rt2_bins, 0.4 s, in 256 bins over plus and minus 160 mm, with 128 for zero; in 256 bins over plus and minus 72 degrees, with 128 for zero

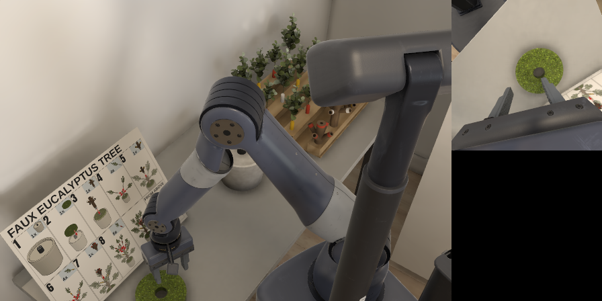R 336 290 84, -1 0 -100, 1 100 0, 62. Base. Camera -317 531 1173, 60 -37 -71, -52 -85 -1

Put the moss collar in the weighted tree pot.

0 127 127 108 128 128 128 112 128 128 128
